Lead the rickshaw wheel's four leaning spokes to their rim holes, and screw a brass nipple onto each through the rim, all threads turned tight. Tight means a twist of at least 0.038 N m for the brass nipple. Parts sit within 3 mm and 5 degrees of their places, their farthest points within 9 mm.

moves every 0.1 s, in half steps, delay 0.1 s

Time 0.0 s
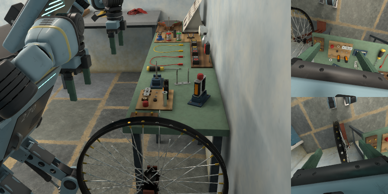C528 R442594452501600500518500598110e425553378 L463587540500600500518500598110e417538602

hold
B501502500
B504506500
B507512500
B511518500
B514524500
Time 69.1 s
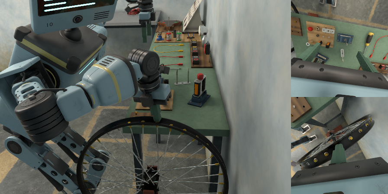C528 R505617441517598511594487467000e436576387 L496587578500600500518500598110e450538640

R500500500480382486500
R500502500480384486500e500502500
R500500500480382486500
R500498500480382486500
R500500500480382486500
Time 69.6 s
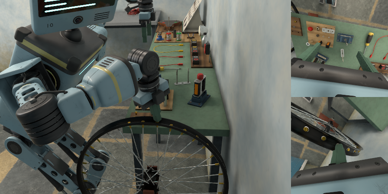C528 R505616441517598511568480570000e436578387 L496587578500600500518500598110e450539640

R500502500479384488500e502500501
R500500500479384488500
R500498500482384487500
R500502500484392488500
R503510500489430492500
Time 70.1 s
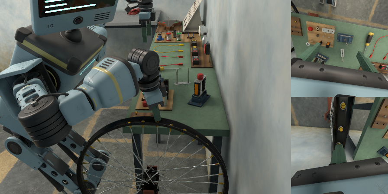C528 R505616441517598511478493597000e437580387 L496587578501600500518500598110e450539640

R503516502495478497500
R502512501505538503500e498498499
R502510501515586510500e497490500
R500510503520608514500
R500510503520614514500
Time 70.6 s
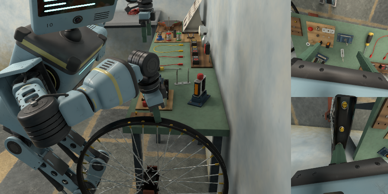C528 R505618441518598511487491599000e437580387 L496588578500600500518500598110e450538640

R501510506520614514500
R501510506520614514500e500496500
R501510506520614514500e500496500
R502510504520614514500e500496500
R501510506521614512500e497494500
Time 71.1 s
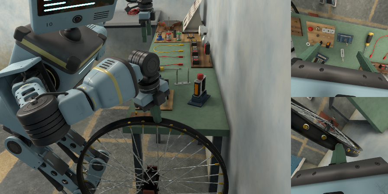C528 R505618441517598510579480557000e437579387 L496587578500600500518499598110e450538640

R501510506521618512500
R501508506522620513500
R501508506521618515500
R503508507521618515500e500496500
R503508510522620513500e499490502
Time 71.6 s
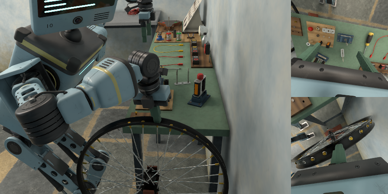C528 R505618440517598510588490454000e436578387 L496587578501600500518500598110e450539640

R504508508521620512500
R504508505521620512500
R502510504521620515500
R501510506522620513500e499492502
R503510507521620512500
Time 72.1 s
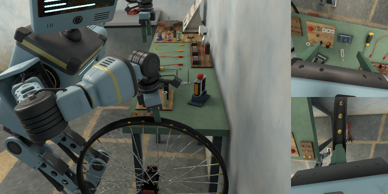C528 R505618441517598511498511401000e436576387 L496587578501600500518500598110e450539640

R502510504520620514500
R502510504521620515500
R501508506521620515500e499490502
R501508506522620513500
R501510506522620513500
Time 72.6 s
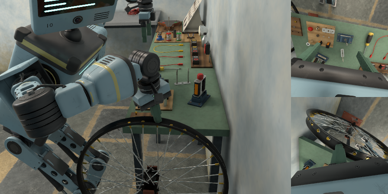C528 R505618441517598511411520460000e435574387 L496587578501600500518500598110e450538640

R501508506521618515500
R503508507521620515500e500490503
R501508508516594512500
R503508507509546504500
R503508507503514502500
